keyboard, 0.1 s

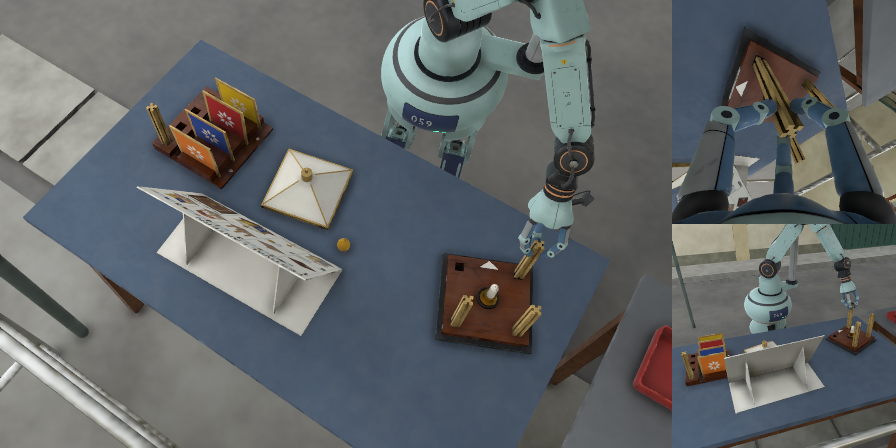R 438 1223 557, -7 92 -39, -14 -40 -91, 19, tips 0 -18 146, 15 8 148, -15 8 148. Base. Camera 1404, 0 89 45, 100 0 0

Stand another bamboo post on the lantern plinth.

> f2 x15
